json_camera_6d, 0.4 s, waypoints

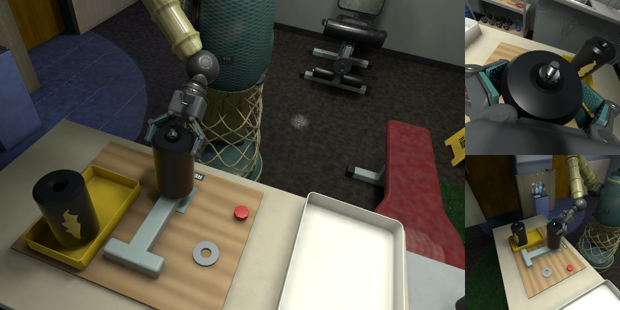R -152 -12 799, -32 94 -15, -94 -29 18, 112. Camera 778, 9 -70 -71
{"arm": {"position": [-0.152, -0.012, 0.799], "rotation": [-0.123, -0.200, -0.972, -0.940, -0.291, 0.179], "gripper": 0.112}}

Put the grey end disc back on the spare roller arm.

{"arm": {"position": [-0.129, -0.067, 0.783], "rotation": [-0.126, -0.201, -0.972, -0.938, -0.293, 0.182], "gripper": 0.112}}
